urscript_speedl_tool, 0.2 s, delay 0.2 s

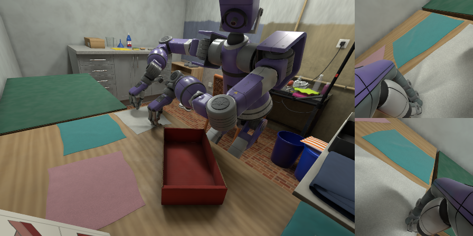R -191 385 839, -1 100 -1, -80 -1 -60, 0, tips 14 44 124, 21 50 126, 4 47 125, -12 47 122. L -73 383 681, -2 100 -1, 80 2 60, 0, tips 16 -42 124, 22 -50 125, 4 -52 126, -13 -47 122. Base. Camera 406, 4 46 89, 100 -8 0

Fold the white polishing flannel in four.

speedl(in_tool([0.001, -0.001, -0.026, 0.00, 0.00, 0.00]), a=5) # right
rq_move(255) # right
set_thumb([-0.006, -0.091, 0.034]) # right
set_index([0.002, 0.058, 0.023]) # right
set_middle([-0.002, 0.043, 0.012]) # right
set_ring([0.000, 0.017, 0.000]) # right
speedl(in_tool([0.001, -0.001, -0.026, 0.00, 0.00, 0.00]), a=5) # left
rq_move(255) # left
set_thumb([0.000, 0.000, 0.000]) # left
set_index([0.000, 0.000, 0.000]) # left
set_middle([0.000, 0.000, 0.000]) # left
set_ring([0.000, 0.000, 0.000]) # left
set_base([0.000, 0.000, 0.00])
